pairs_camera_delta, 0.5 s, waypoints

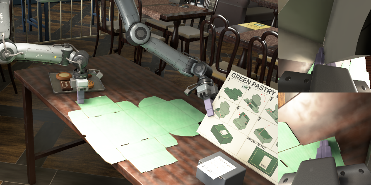R -275 40 1618, -7 90 43, -37 -42 83, 0. L 306 90 1451, 10 90 -43, -65 -26 -71, 7. Base. Camera 1545, 9 -90 -43

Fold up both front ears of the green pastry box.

R: position x=+43 y=+12 z=-43 rotation rx=+0.4 ry=+0.2 rz=-0.3 | L: position x=+9 y=+0 z=-3 rotation rx=+2.2 ry=+1.7 rz=-2.1 grip=+31 | base forward=+0 left=+0 turn_left=+0.0
